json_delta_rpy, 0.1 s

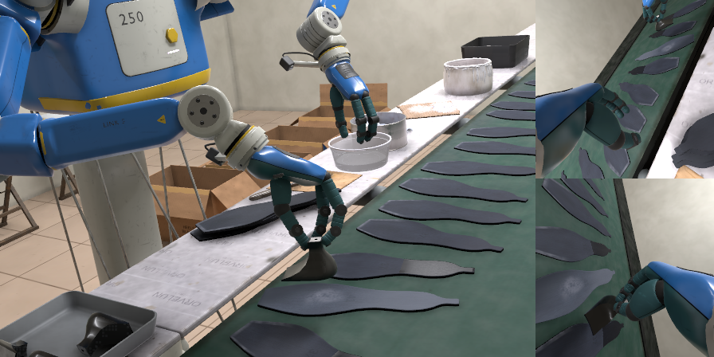R 624 -151 116, 32 -18 -93, 63 77 6, 5, tips 15 35 124, 20 49 122, 4 62 125. L 410 232 140, 1 -1 -100, -96 28 -1, 44, tips 15 -18 124, 21 -76 125, 4 -77 125. Base. Camera 1179 -757 479, -68 66 -31, 72 68 -13

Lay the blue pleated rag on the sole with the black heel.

{"right": {"position": {"x": 2.0, "y": 9.1, "z": 0.0}, "rotation": {"roll": -0.2, "pitch": 0.0, "yaw": -0.1}, "grip": 0.00, "thumb": {"thumb_x": 0.4, "thumb_y": 2.5, "thumb_z": -1.0}, "index": {"index_x": -0.1, "index_y": -1.6, "index_z": -0.4}}, "left": {"position": {"x": -4.9, "y": 10.7, "z": 0.2}, "rotation": {"roll": 0.1, "pitch": 0.0, "yaw": 1.3}}}
